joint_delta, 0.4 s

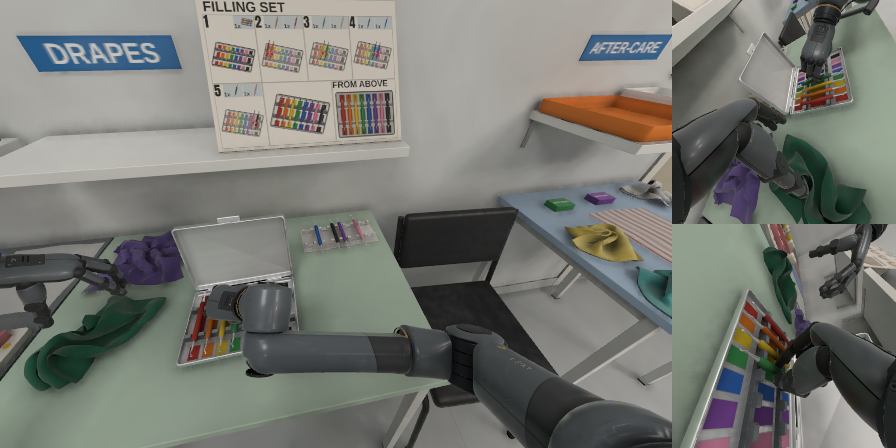R joints 42 18 -68 108 10 -59 10, 487 174 813, 50 3 -87, 24 96 17, 0, tips 17 35 123, 24 57 125, 6 45 63, -14 43 56. L joints -3 74 18 106 104 -81 -41, 478 429 911, -1 -1 -100, -58 82 0, 94, tips 17 9 123, 29 -102 125, 6 -102 125, -18 -102 121. Torso joints 554. Base. Head -8 38. Camera 136 -12 1322, 78 -11 -62, -14 -99 0

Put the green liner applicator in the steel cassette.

R495500497495494508501500t502510497i499489496m500500500r500500500 L501500499500500500500499t500500500i500500500m500500500r500500500 E500500
